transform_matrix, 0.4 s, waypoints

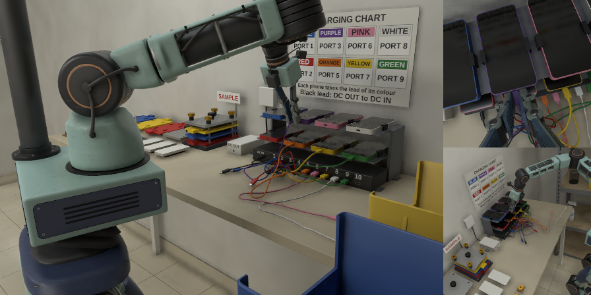R 625 190 172, 39 9 -92, 24 -97 0, 11. Base. Camera -117 -689 417, 47 84 -28, 87 -50 -3
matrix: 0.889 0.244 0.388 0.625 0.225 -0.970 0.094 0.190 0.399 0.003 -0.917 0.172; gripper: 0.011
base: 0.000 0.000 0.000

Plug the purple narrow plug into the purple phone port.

matrix: 0.883 0.245 0.401 0.623 0.224 -0.969 0.100 0.190 0.413 0.002 -0.911 0.172; gripper: 0.000
